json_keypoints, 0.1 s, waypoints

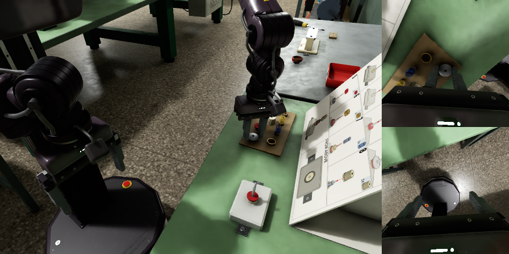R 362 -100 119, 0 0 -100, 0 -100 0, 110. L 494 302 27, -1 0 -100, -68 -73 0, 30. Base. Camera 696 -209 490, -50 59 -63, 79 62 -4
{"right": {"points": [362.1, -100.0, 238.7, 361.8, -35.2, 118.6, 361.8, -165.2, 118.8]}, "left": {"points": [494.9, 301.5, 147.0, 477.1, 283.6, 27.0, 511.4, 320.1, 26.9]}, "base": [0.0, 0.0, 0.000]}

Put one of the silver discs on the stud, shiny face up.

{"right": {"points": [361.7, -99.6, 238.9, 361.6, -34.7, 118.8, 361.5, -164.7, 119.0]}, "left": {"points": [494.8, 301.5, 153.0, 478.2, 284.6, 33.0, 510.2, 319.1, 32.9]}, "base": [-0.4, 0.2, 0.001]}
